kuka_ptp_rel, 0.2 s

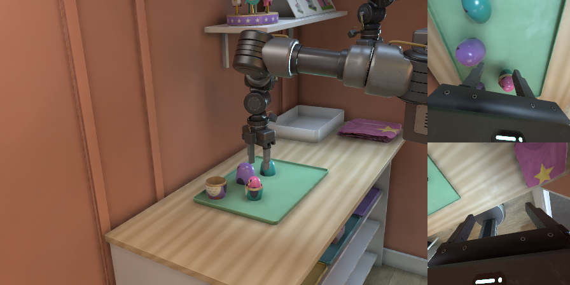R joints 129 37 -115 114 -78 28 163, 473 -275 323, 0 0 -100, 0 -100 0, 110. L joints 99 25 -121 90 -63 9 -122, 562 233 97, 0 0 -100, -99 12 0, 62. Torso joints 704. Camera -301 1193 633, 70 -63 -34, -68 -73 -5

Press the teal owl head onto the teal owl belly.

R: PTP_REL {A1 0.11, A2 0.12, A3 0.08, A4 0.29, A5 -0.01, A6 0.00, A7 0.20}
L: PTP_REL {A1 -1.31, A2 -7.58, A3 0.85, A4 -8.72, A5 -0.81, A6 3.03, A7 0.51}
L: GRIP(68.4)
